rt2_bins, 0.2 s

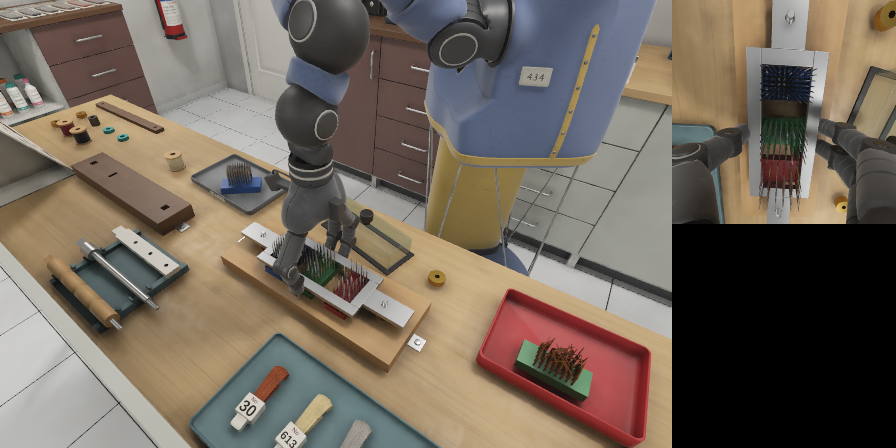R 618 -535 56, 0 1 -100, -82 58 1, 83, tips 0 -55 176, 15 51 178, -15 51 178. Base. Camera 1036 -486 512, -75 -3 -66, -3 100 -1

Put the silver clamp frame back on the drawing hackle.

0 128 128 124 128 128 128 140 128 128 128 128 128 128 128 128 128 128 128 128
